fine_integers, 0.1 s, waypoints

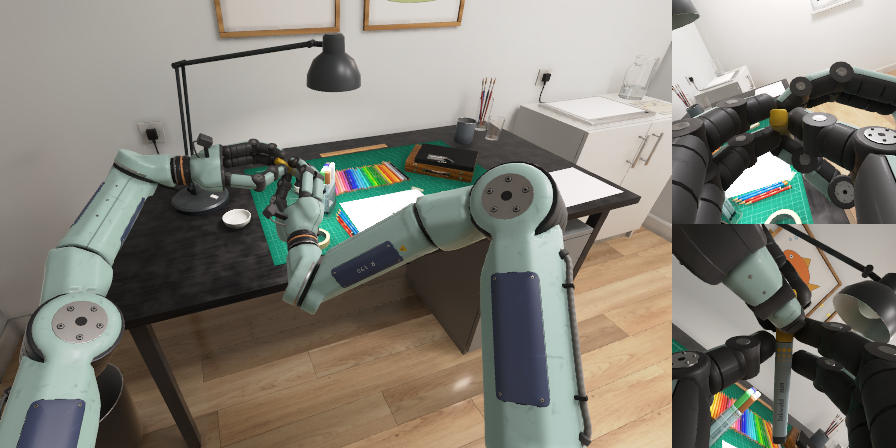R 766 -181 277, 94 -15 31, -33 -66 67, 12, tips 0 -18 177, 15 16 178, -15 16 178. L 770 -150 300, -8 -99 -7, -97 9 -24, 5, tips 0 13 175, 15 -16 177, -15 -14 177. Camera 53 -30 647, 77 -27 -57, -33 -94 0
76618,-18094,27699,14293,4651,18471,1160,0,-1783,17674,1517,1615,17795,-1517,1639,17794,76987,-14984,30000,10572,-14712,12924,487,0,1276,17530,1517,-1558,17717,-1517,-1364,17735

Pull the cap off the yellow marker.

76582,-18231,27498,14360,4596,18447,0,0,-1628,17634,1517,1350,17717,-1517,1315,17700,76959,-14951,30171,10541,-14683,12935,82,0,76,16980,1517,-609,17317,-1517,-213,17285
